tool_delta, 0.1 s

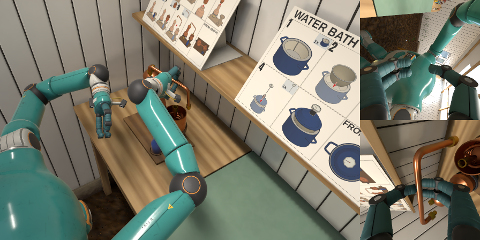R 13 624 820, 43 42 80, -39 88 -26, 6, tips 0 -13 129, 12 10 130, -12 10 130. L -199 688 614, 24 31 -92, 31 -92 -23, 30, tips 0 24 129, 12 -23 130, -12 -23 130. Base. Camera 966, 3 71 71, 100 -5 0

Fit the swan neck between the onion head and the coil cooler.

R481495513497517507494t500511494i500491495m500491495 L500500500500500500499t500499500i500500500m500500500 B500500500
